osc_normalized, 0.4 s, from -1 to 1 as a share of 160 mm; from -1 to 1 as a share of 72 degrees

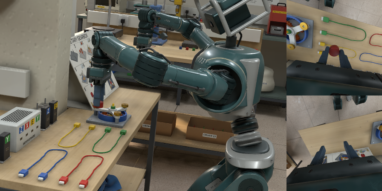R 386 -237 173, 0 0 -100, -1 100 0, 60. L 441 239 123, 0 1 -100, 0 100 1, 33. Base. Camera 38 1747 574, 16 -95 -26, -98 -19 9

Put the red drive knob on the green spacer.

[0.000, 0.000, 0.000, 0.000, 0.000, 0.000, -0.09, -0.030, -0.553, 0.000, 0.000, 0.000, 0.000, 0.99, 0.000, 0.000, 0.000]
